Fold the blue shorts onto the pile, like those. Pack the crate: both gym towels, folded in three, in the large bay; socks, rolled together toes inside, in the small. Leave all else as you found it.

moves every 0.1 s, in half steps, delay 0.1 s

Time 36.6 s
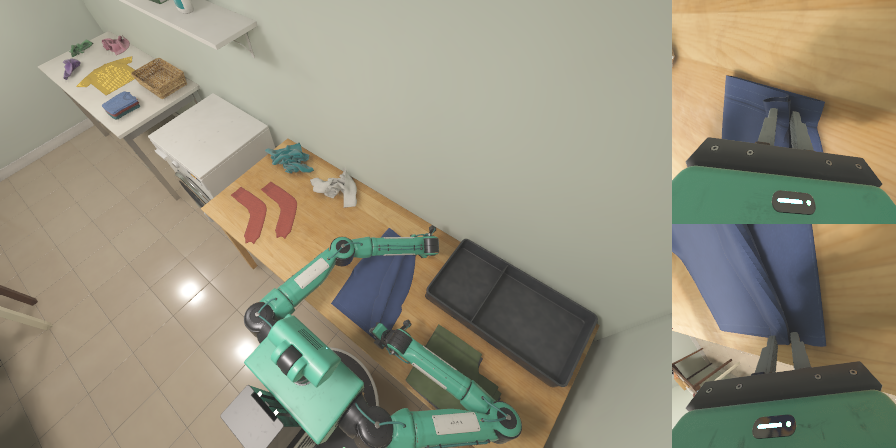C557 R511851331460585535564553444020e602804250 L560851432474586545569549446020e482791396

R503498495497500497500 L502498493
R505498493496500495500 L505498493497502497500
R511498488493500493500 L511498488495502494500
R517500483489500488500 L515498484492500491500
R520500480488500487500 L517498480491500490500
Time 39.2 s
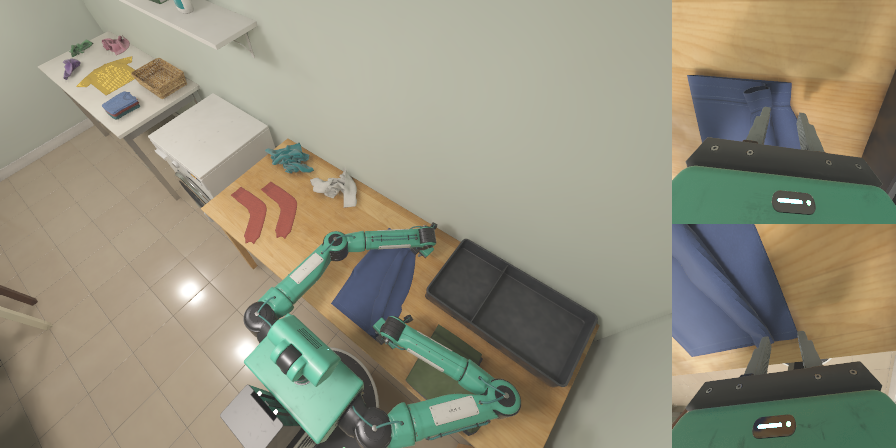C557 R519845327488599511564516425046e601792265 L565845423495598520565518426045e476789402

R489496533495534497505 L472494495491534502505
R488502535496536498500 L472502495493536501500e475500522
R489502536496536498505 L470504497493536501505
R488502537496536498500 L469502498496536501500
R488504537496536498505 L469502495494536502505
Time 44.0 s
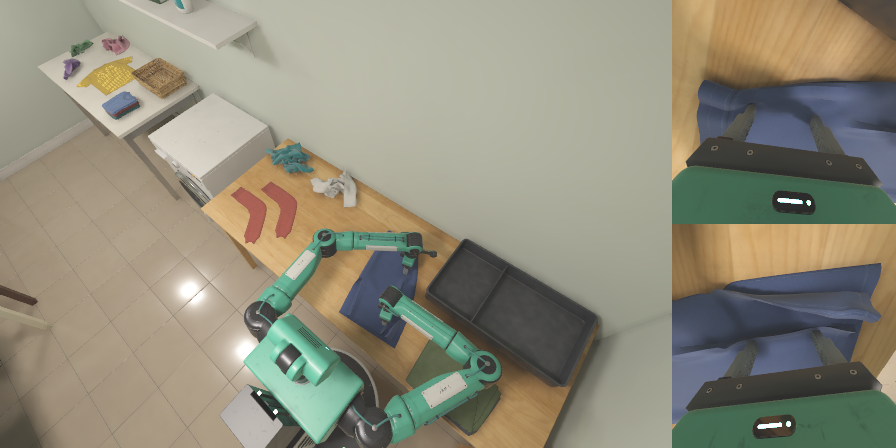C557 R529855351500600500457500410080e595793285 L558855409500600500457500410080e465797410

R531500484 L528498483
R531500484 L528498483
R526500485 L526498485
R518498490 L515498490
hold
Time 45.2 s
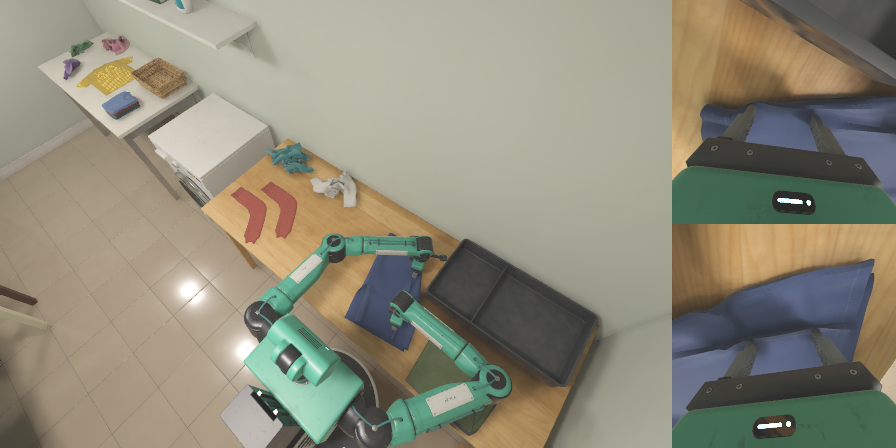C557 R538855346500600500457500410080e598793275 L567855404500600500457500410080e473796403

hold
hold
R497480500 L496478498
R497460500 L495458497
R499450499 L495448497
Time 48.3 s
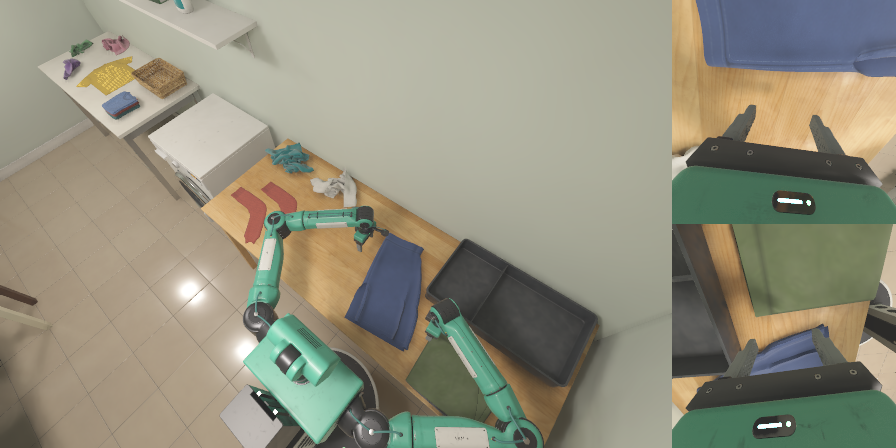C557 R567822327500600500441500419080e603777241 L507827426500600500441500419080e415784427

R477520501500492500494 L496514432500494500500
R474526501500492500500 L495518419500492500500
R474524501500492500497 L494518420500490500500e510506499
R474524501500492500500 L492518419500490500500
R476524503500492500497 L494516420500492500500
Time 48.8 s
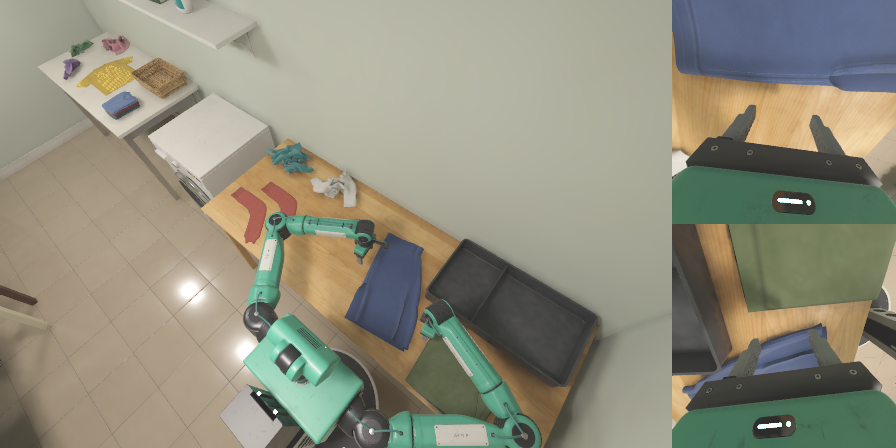C557 R563827327500600500446500416071e604779244 L506831410500600501446501416080e416786427

R476524503500490500500 L494518420497492500500
R474524501500490500497e500506516 L494518420497492500500
R474524501500492500500 L494518420500492500500
R476524503500492500500 L494518420500492500500
R476524503500492500500 L494518420499492501500
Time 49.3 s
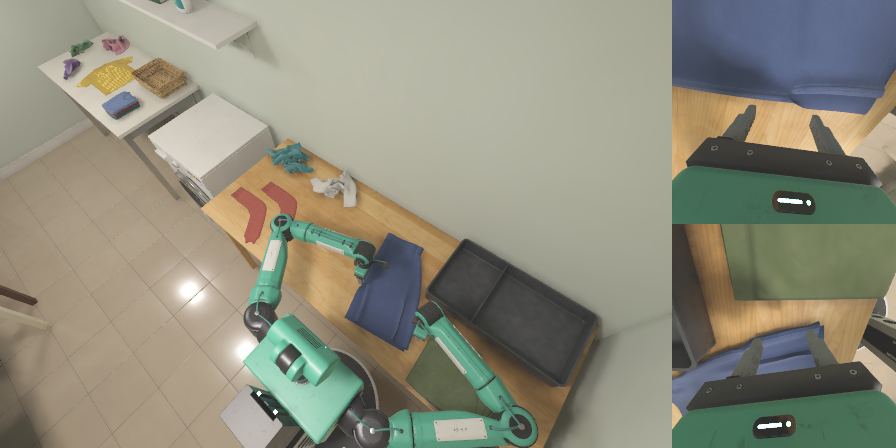C557 R556834328500600500453500412065e604782248 L505836388500600501453501412080e421789427

R476524503501492499495 L494518420499492501500
R474524501500492500500 L494518420500492500500e545512490
R476524500501492501500 L496518423500492500500e543510491
R482526500 L503522436e542514490
R489530499500498500500 L510528448
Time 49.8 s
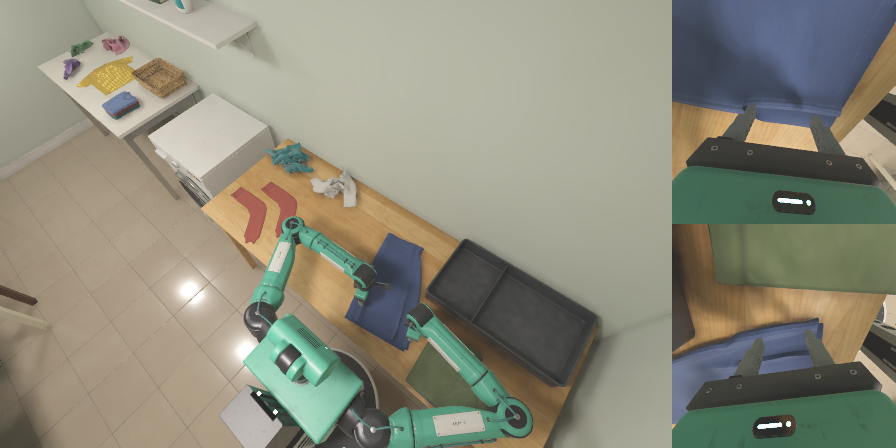C557 R550842329500600500460500408060e603785252 L504842367500600501460501408080e432793424

R490532501 L514534453
R492532499 L514532458
R493526498 L507524475
R496518498 L501518492
R497516500 L499516499
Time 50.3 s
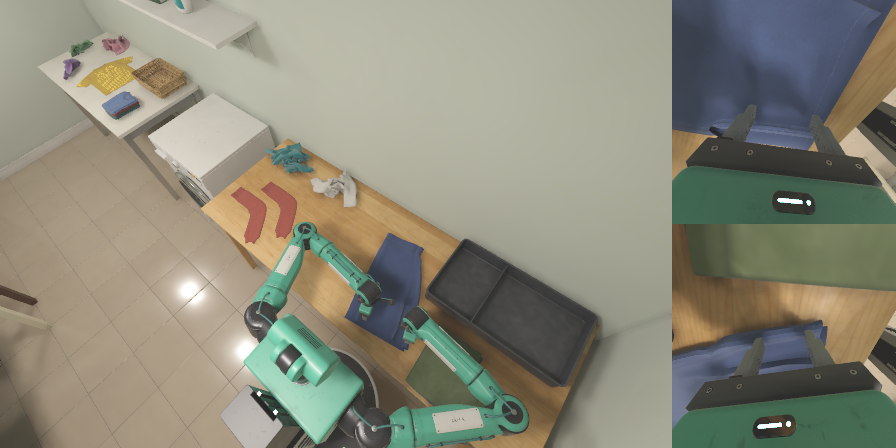C557 R548850329500600500461500408060e603790254 L508850356500600501460500408080e442798421

R499518499 L497516500
R499518499 L499516499
R499516499 L500514500
L497508500
hold
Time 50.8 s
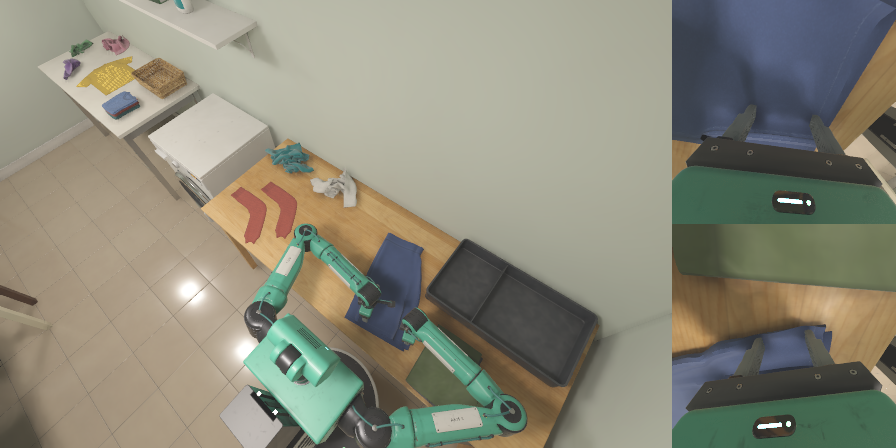C557 R548855329500600500461500408060e603793254 L508855355500600500460500408080e442801420

hold
hold
L493498504
L485498508
L481498509
L481500509
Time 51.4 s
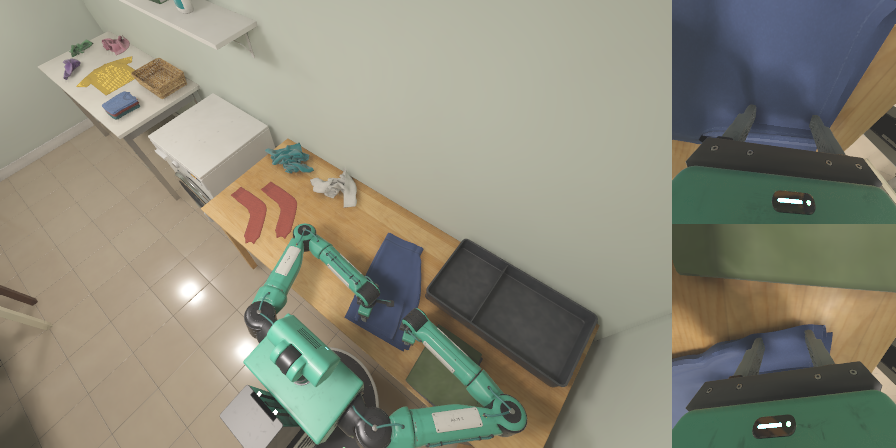C557 R548855329500600500461500408060e603793254 L506855356500600500460500408080e440801421

L483500507
L483498507
L481498509
L481498509
L483500507
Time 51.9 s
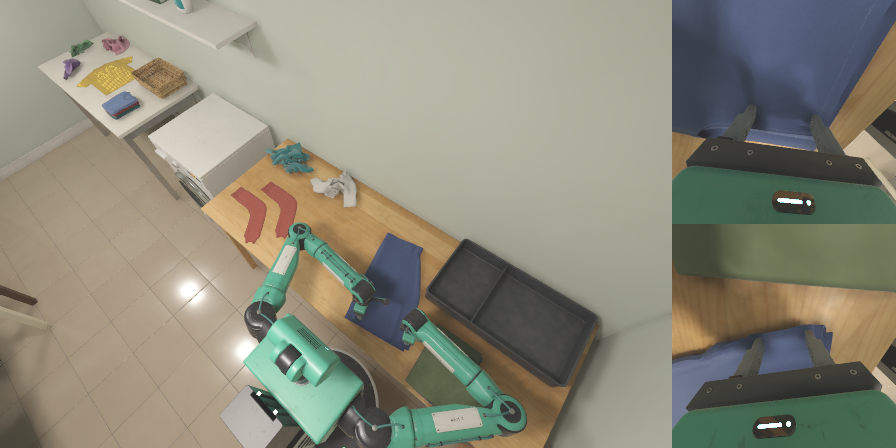C557 R548855329500600500461500408060e603793254 L502855359500600500460500408080e435801422

L483500507
L481498509
L483498507
L488500505
L494500502
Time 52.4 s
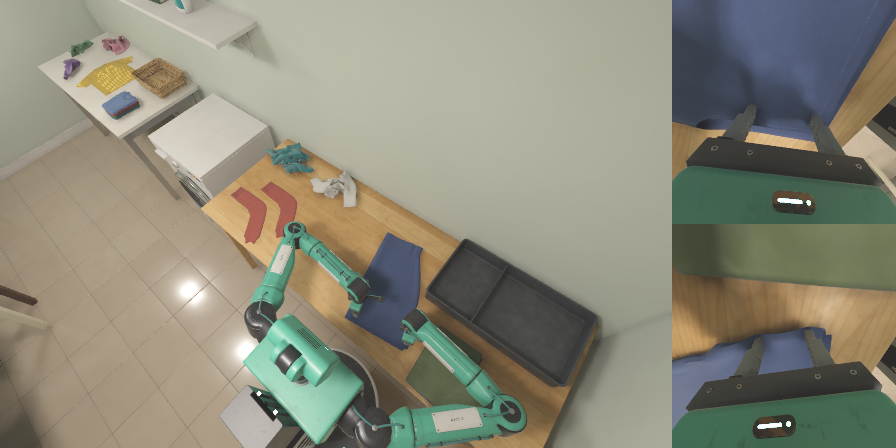C557 R548855329500600500461500408061e603793254 L497855361500600500460500408080e430801424

hold
hold
R499466499 L500468500
R500438503e501462507 L502440506500500500494
R503448524497504497500e498468534 L512450532500502500500e488466508
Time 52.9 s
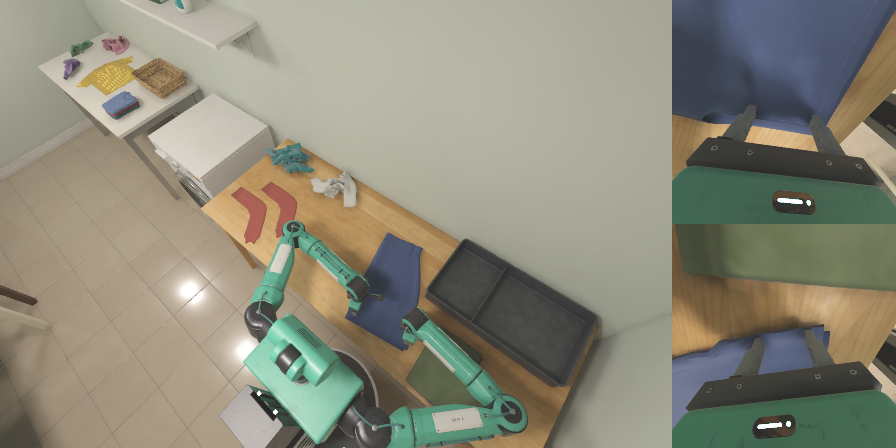C557 R548851329500600500461500408060e603792254 L497851362500600500460500408080e429799424

R504472547495506494500 L525476561500506500495e481476506
R506486558493506492500 L533488577500506500500e477484507
R506488558495506491500 L533488577499506498495
R506488556496506493500 L534486574501506499500
R507488553495506494500 L532488573501506499495
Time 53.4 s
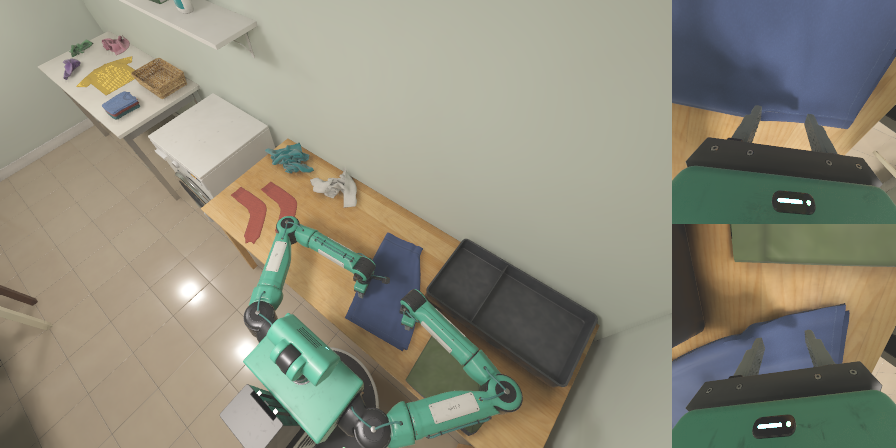C557 R550844342506600495456498410060e601786267 L505845379500600499456499410065e425793426

R508488554493508493500 L534488574501508499500
R507488553495508491500 L530488570501506499500
R502492533 L517490544501504499500
hold
hold
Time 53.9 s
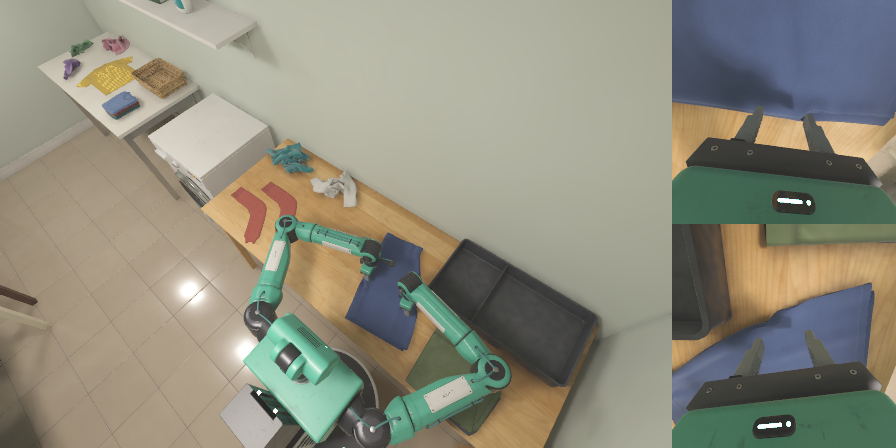C557 R551842354510599490451497413060e597783281 L512842396500600500451500413060e424791426

hold
hold
hold
L500500497
R500500497
L501500499
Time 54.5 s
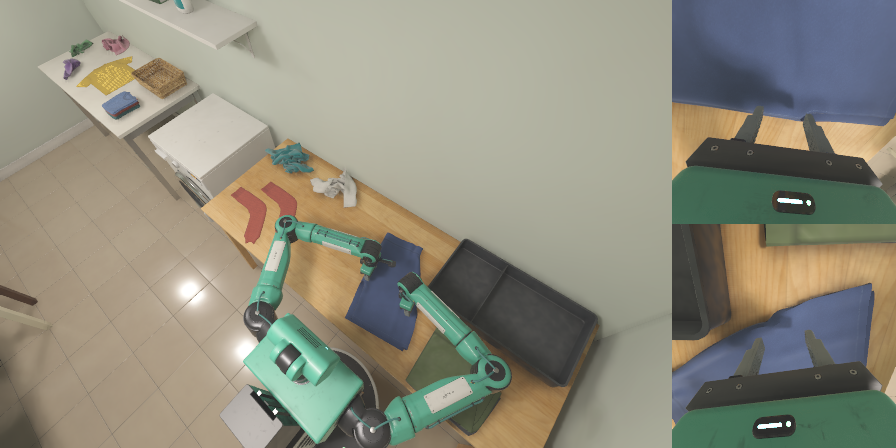C557 R551842354511599491451497413060e597784281 L512842395500600500451501413060e424791426

hold
hold
hold
R504508523503500503503 L497508503500500500504
R508518546507500507506 L495516507500500500507
R509522556508502509500 L495522510500502500500
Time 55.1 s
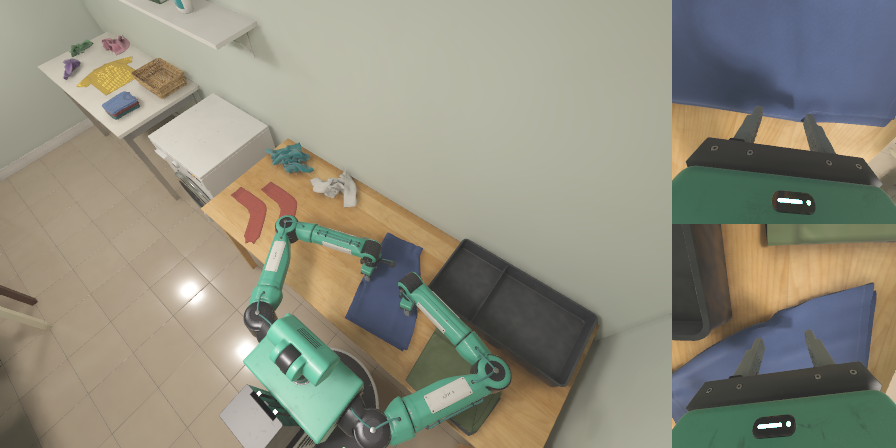C557 R552843356510599491451497413060e596784282 L512843395500600500451501413064e424792426

R511522555508502509510 L495522507500502500503
R509522553511502509500 L496522504
R510520550509502508500 L497520505500502500500
R505520530 L498518504e500502500
R501520510 L499518501
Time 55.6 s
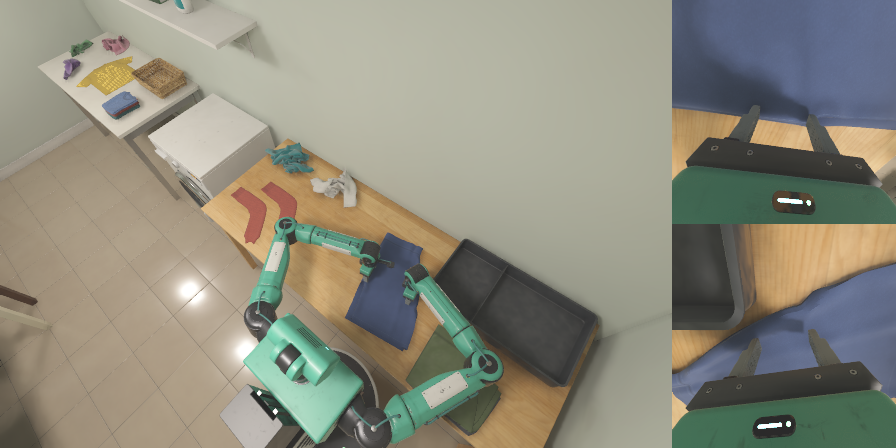C557 R555849371501600499450499414070e594790287 L511849398500600500450500413070e423795426

R500518497503500500500 L499518499
R499518496 L497518497
R500518497 L499518496
R499518499 L499522499
R500512500 L497522500
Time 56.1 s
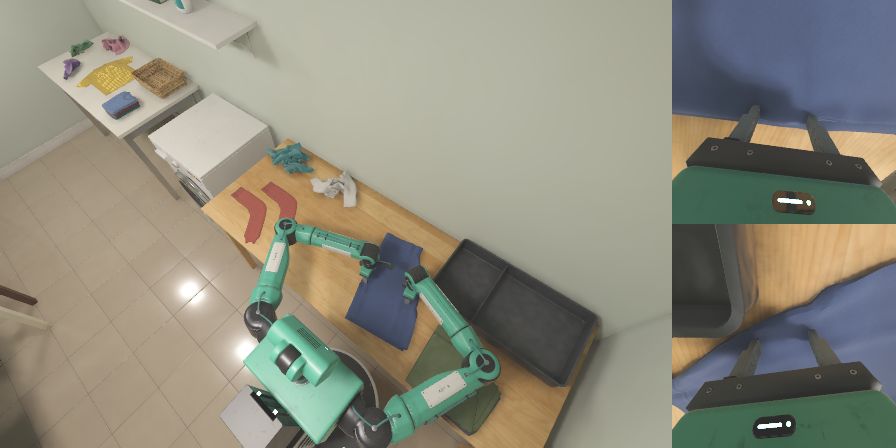C557 R555855372500600500450500414071e594793287 L511854398501600500449501414070e422796426

hold
R499510499499500501491 L499508501500500500493
hold
hold
hold
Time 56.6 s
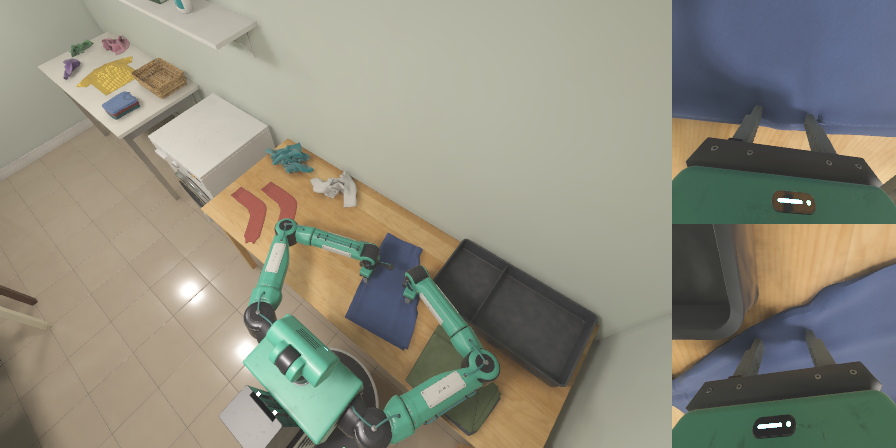C557 R555855373500600500450500414062e593794288 L511855398500600500449500414063e422797426

R500510497500500500493 L500508500500498500492
hold
R500510497499500499493 L499508499501500501492
hold
R500510497498500501492 L498508501500500500493
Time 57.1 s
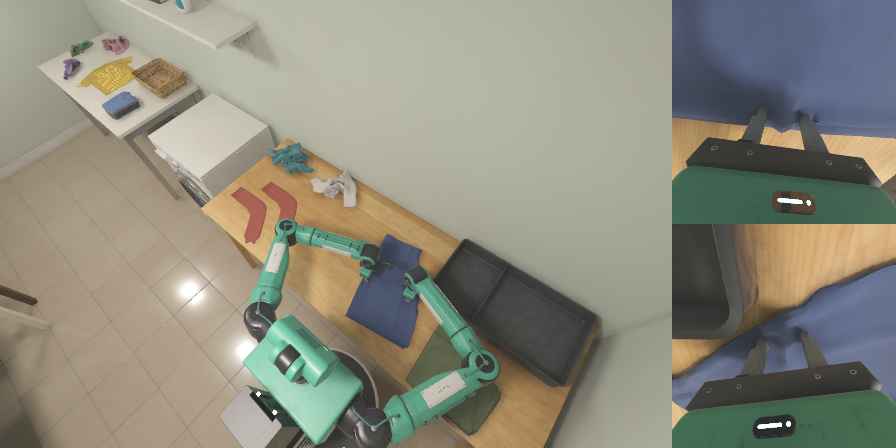C557 R555855373500600501450501414049e593794288 L511855398500600500450500413048e423797426

hold
R500510497500500500493 L499508499501500499492
hold
R500510497499500499492 L497508500500500500493
hold
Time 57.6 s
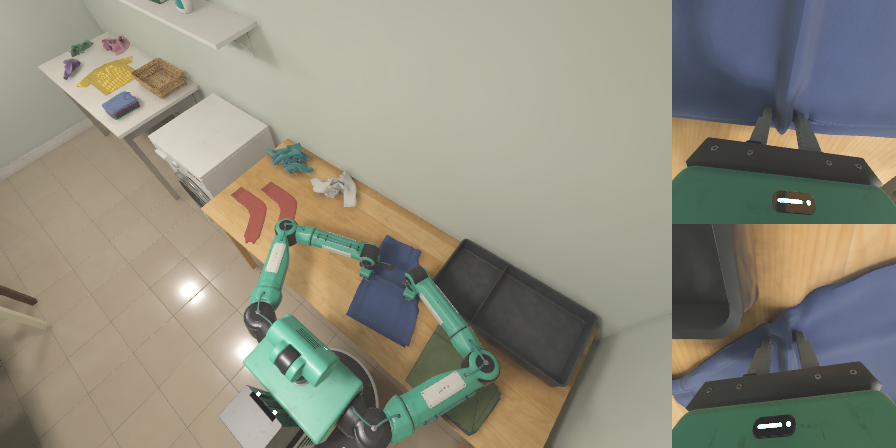C557 R555855373500600501450501414035e593794287 L511855398501600501450501414035e422797426

R500510497497500500492 L497508500500500500491
hold
R500510497500500500492 L499510499499500501492
hold
R501510499500500500492 L499510499501500501493
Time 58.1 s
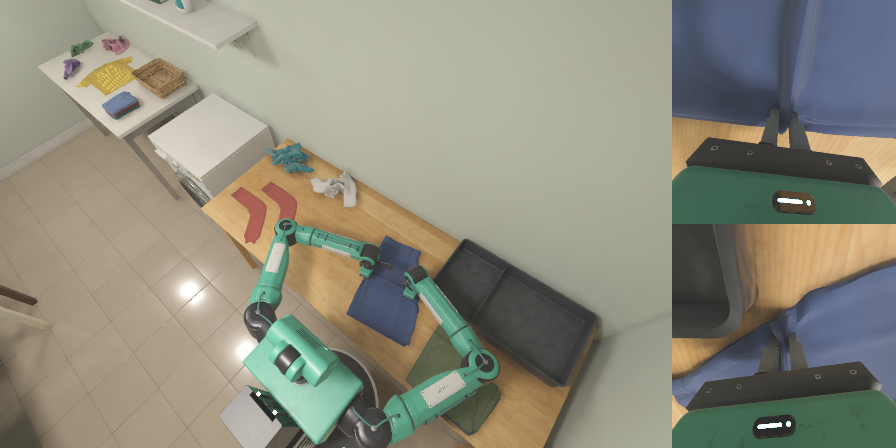C557 R555855373500600500450500414015e593794288 L511855398501600500450500414015e422797426

hold
L497510500499500501495
L497510500499500501495
hold
hold
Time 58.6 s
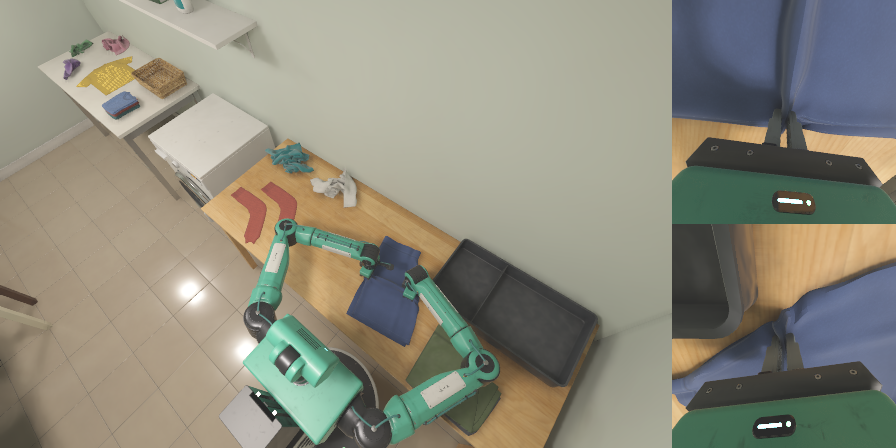C557 R555855373500600500450500414008e593794288 L511855398501600500450500414009e422797426

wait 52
R503496497 L497496500
R503484497 L496484501
R503474497 L497474503
R502464496 L496464501
R502448496 L496448498
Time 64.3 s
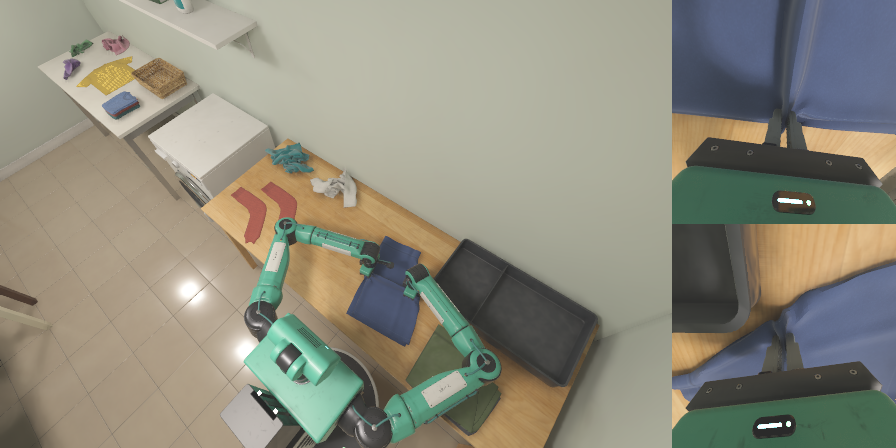C557 R555851373500600500450500414008e594792287 L511852398500600500450500413009e422796426

R502434496e501462501 L496436498
R502428496 L496430498
R503428497 L497428500
R503430497 L497428500
R503432497 L497432500e504462502
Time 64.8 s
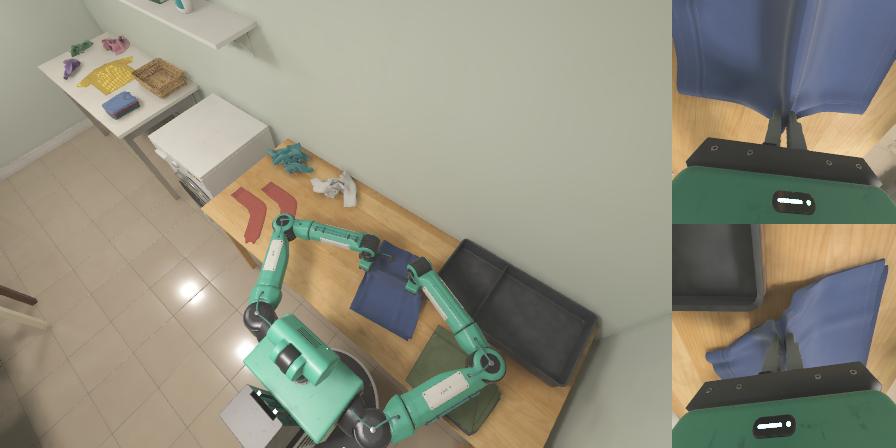C557 R555834373500600501450500414008e594783287 L511835398501600500450500413009e422788426

R502458496 L497458500e503476500
hold
L497496500
hold
hold
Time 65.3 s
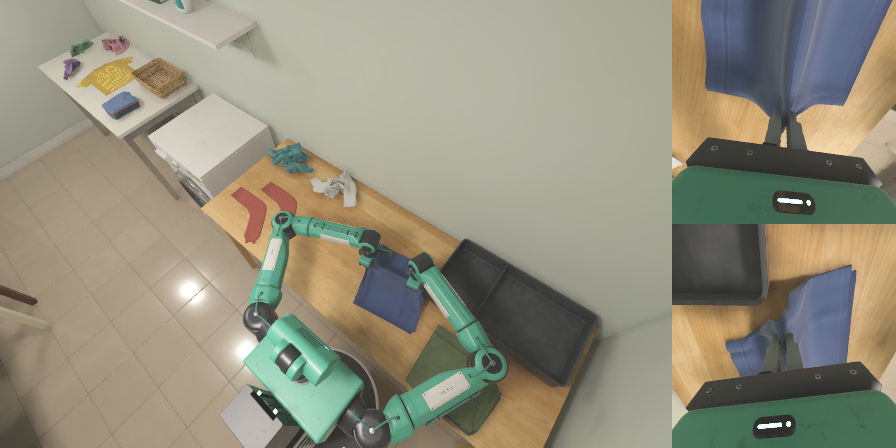C557 R555827373500600500450500414008e594779287 L511828398500600500450500413009e423784426

hold
R502496496
R502492496 L496492498
R500472494 L496472498
R499448493499502499500 L496448498501502501500
R498434491 L496434498
R498434491 L497434497500502500500
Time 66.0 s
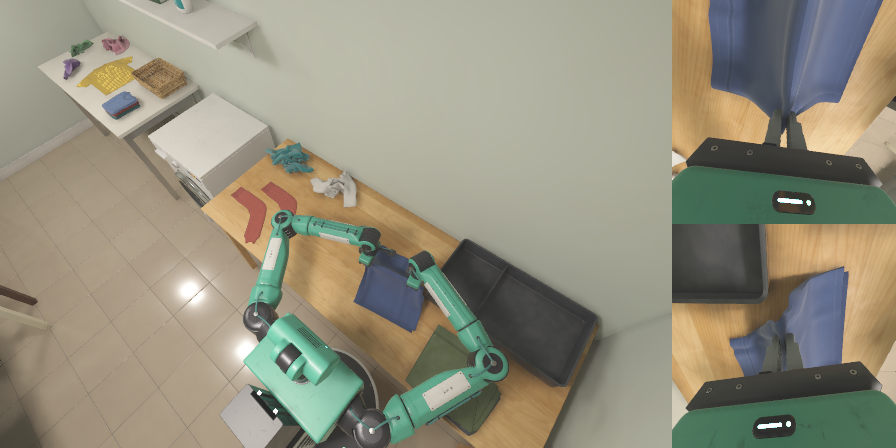C557 R555822372500600500449500414008e594776287 L511822398500600500450500414009e423781426

R499436493500502500500 L497436497500502500500
R496436493 L496436498501504501500e507464496
R494434487499506499500 L497434497501506501500e500444494
R488434481499512499500e495460497 L496432496501510501500e501440492
R486434478500512500500e492442488 L495434497500512500500e501446492
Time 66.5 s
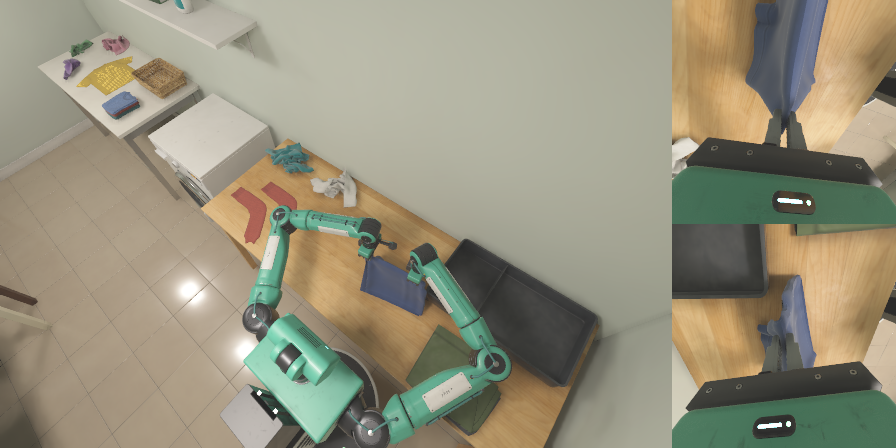C557 R553805370500600500447500415008e593768287 L511806398500600500447500415009e424771425

R487434479501512499500e492438485 L495434497500512500500e498442489
R487434479500512500500e492454491 L496436496501512499500e501450489
R487438479499512499500e489454491 L497438497501512499500e502454487
R492462485499508499500e492466494 L497462497501508501500e502470490
hold
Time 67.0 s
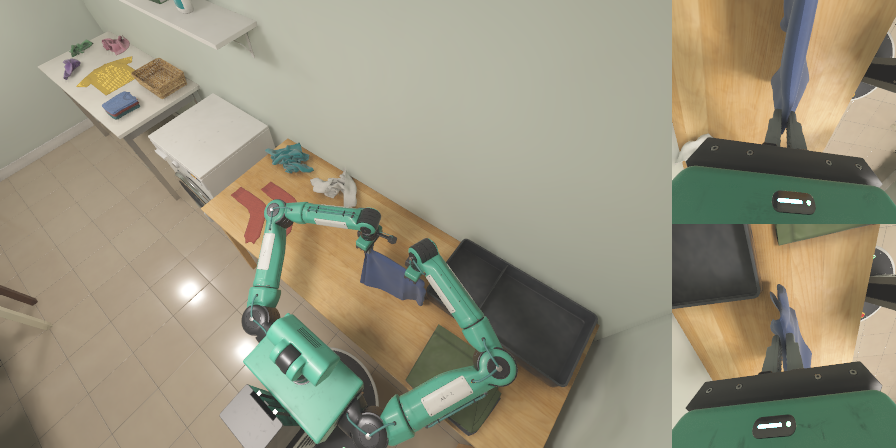C557 R550789365500600500438500422008e591754284 L510789397501600500438500421009e423756423

R500496497 L499498499500502500500
hold
R500496497
hold
hold
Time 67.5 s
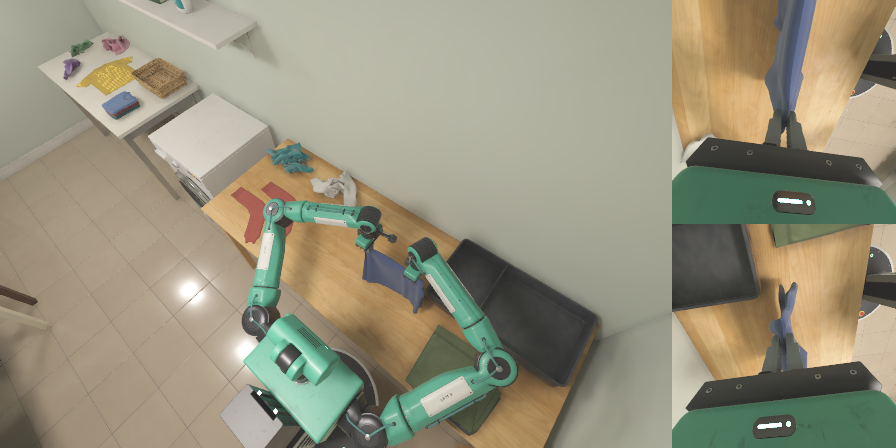C557 R549787365500600500437500422008e590752283 L510788397500600500437500422009e423755422

hold
hold
hold
hold
hold
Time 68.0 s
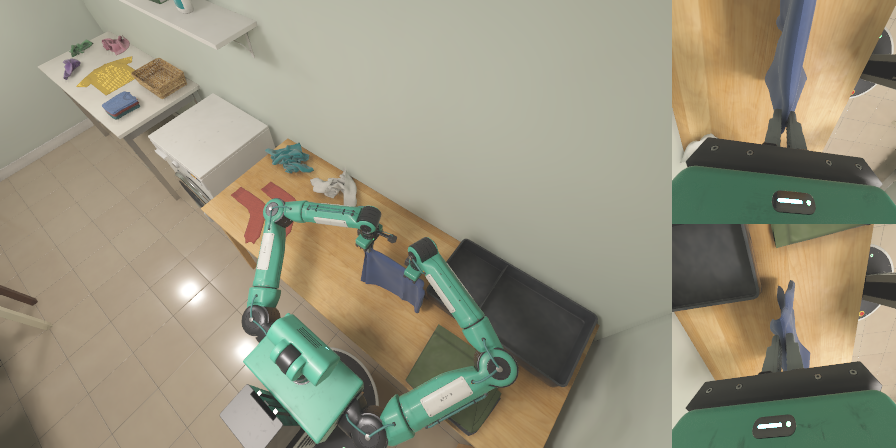C557 R549787365500600500437500422008e590752283 L510787397500600500437500422009e423755422

hold
hold
hold
hold
hold
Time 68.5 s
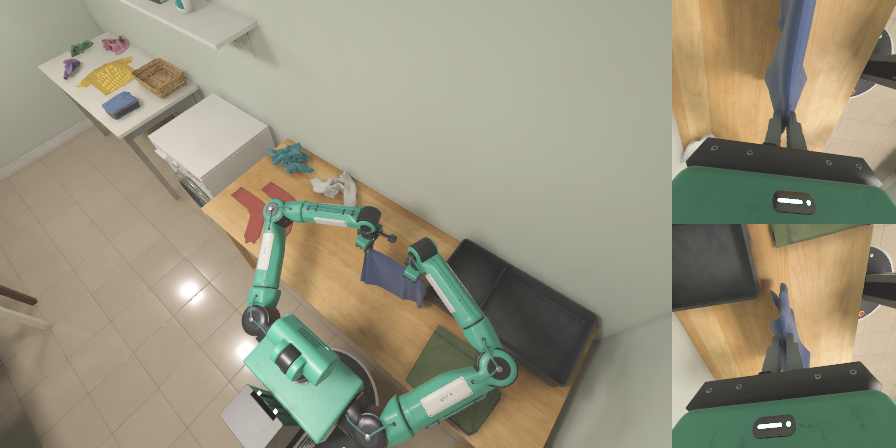C557 R549787365500600500437500422008e590752283 L510787397500600500437500422009e423755422

hold
hold
hold
hold
hold
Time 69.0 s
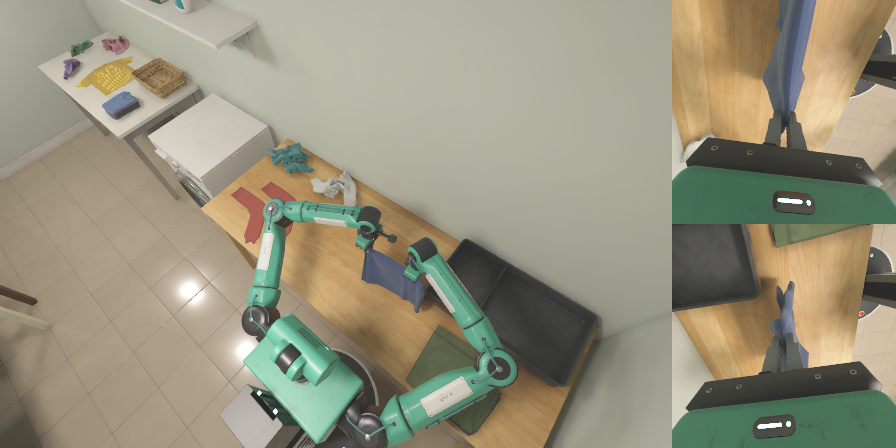C557 R549787365500600500437500422008e590752283 L510787397500600500437500422009e423755422

hold
hold
hold
hold
hold
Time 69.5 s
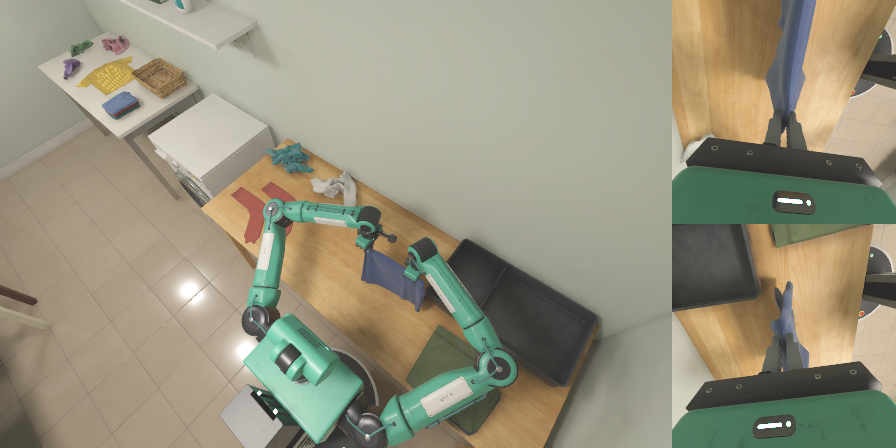C557 R549787365500600500437500422008e590752283 L510787397500600500437500422009e423755422

hold
hold
hold
hold
hold
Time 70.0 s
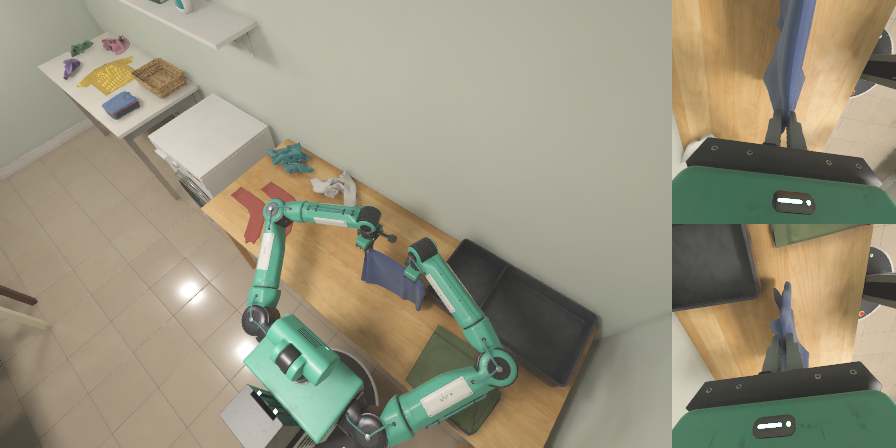C557 R549787365500600500437500422008e590752283 L510787397500600500437500422009e423755422

hold
hold
hold
hold
hold
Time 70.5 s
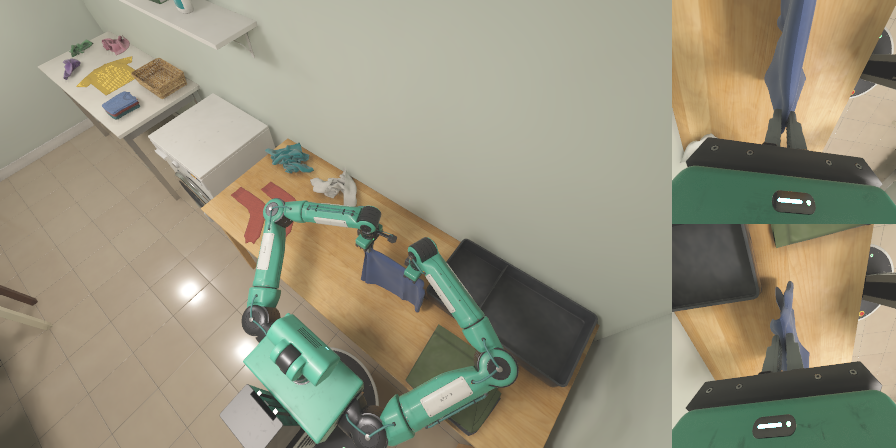C557 R549787365500600500437500422008e590752283 L510787397500600500437500422009e423755422

hold
hold
hold
hold
hold
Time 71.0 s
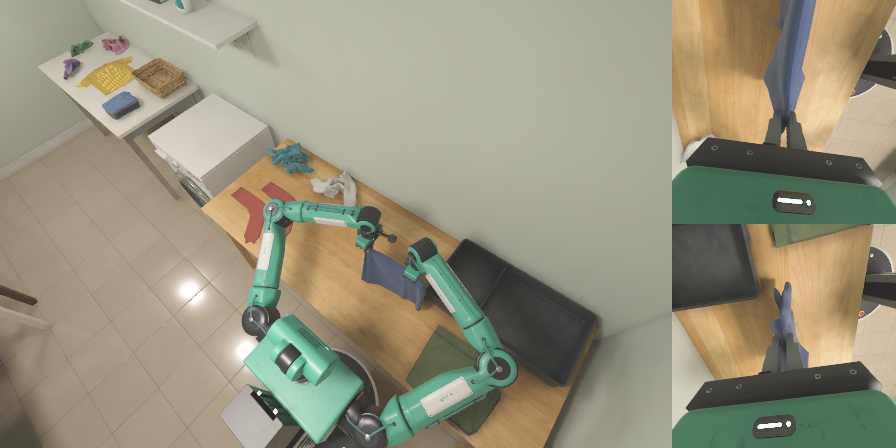C557 R549787365500600500437500422008e590752283 L510787397500600500437500422009e423755422

hold
hold
hold
hold
hold
R500492497 L499492499
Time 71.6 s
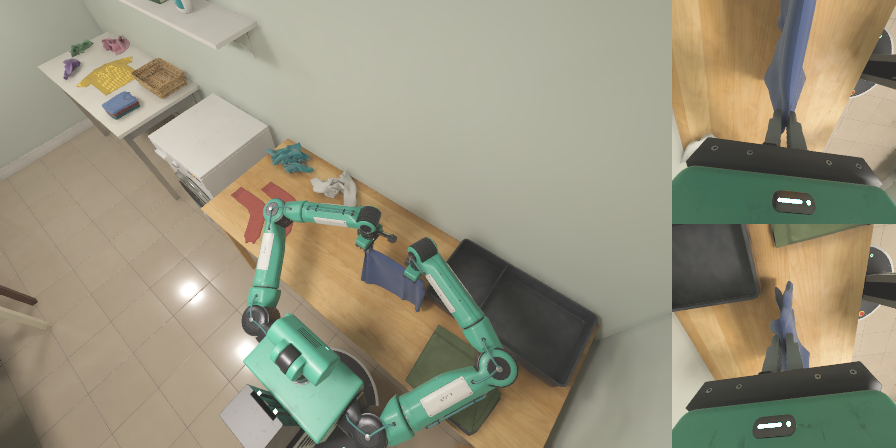C557 R549787365500600500437500422008e590752283 L510787397500600500437500422009e423755422

R500480497e501484501 L499478499e504482499
R500464497e501466501 L499464499e503464500
R499450496e501456501 L497450497e503456500
R499442496e499454501 L496444498e504454499
R500446497e499456501 L499448499e504456499
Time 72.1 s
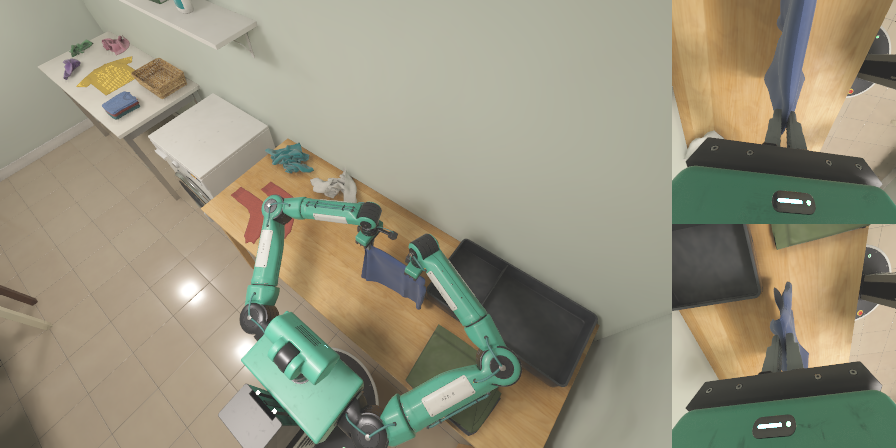C557 R549780365500600500437500422008e590745283 L510780397500600500437500422009e423748422

R500454497e499460501 L499454499e506460500
R500458497e500462503 L499456499e506462500
R500456497e500460503 L499456499e504460499
R502456496e500460500 L497458497e503460500
R500462494e501464501 L497464497e503464500
